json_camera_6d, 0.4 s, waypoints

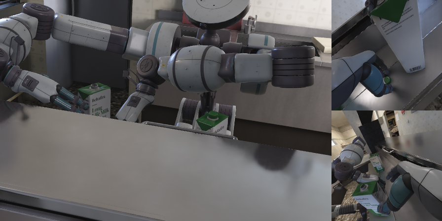R -283 -26 1240, 53 37 76, 68 36 -64, 91, tips 22 2 153, 30 113 155, 6 113 154. L -128 105 1347, -8 90 42, 42 -35 84, 35, tips 21 -30 153, 29 -86 154, 5 -84 154. Camera 689, 8 -90 -42
{"right": {"position": [-0.283, -0.026, 1.240], "rotation": [0.512, -0.857, 0.064, 0.677, 0.356, -0.644], "gripper": 0.091, "thumb": [0.022, 0.002, 0.153], "index": [0.030, 0.113, 0.155], "middle": [0.006, 0.113, 0.154]}, "left": {"position": [-0.128, 0.105, 1.347], "rotation": [-0.904, -0.243, 0.351, 0.420, -0.353, 0.836], "gripper": 0.035, "thumb": [0.021, -0.030, 0.153], "index": [0.029, -0.086, 0.154], "middle": [0.005, -0.084, 0.154]}}

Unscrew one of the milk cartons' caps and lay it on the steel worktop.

{"right": {"position": [-0.283, -0.036, 1.234], "rotation": [0.526, -0.849, 0.050, 0.651, 0.364, -0.666], "gripper": 0.097, "thumb": [0.022, -0.003, 0.153], "index": [0.030, 0.118, 0.155], "middle": [0.006, 0.118, 0.154]}, "left": {"position": [-0.127, 0.095, 1.343], "rotation": [-0.889, -0.255, 0.381, 0.451, -0.337, 0.827], "gripper": 0.023, "thumb": [0.022, -0.038, 0.152], "index": [0.029, -0.082, 0.154], "middle": [0.006, -0.084, 0.154]}}
